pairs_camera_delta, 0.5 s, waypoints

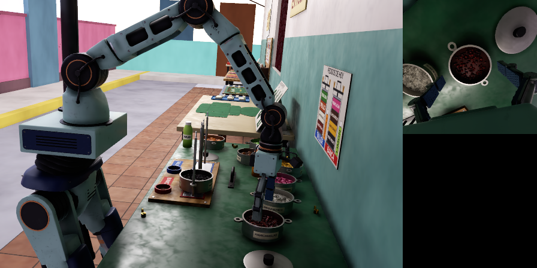R 179 220 1088, -7 97 25, -38 21 -90, 138. Base. Camera 548, 5 -97 -25

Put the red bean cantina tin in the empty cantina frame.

position x=+0 y=+42 z=+8 rotation rx=-0.2 ry=+1.1 rz=-0.1
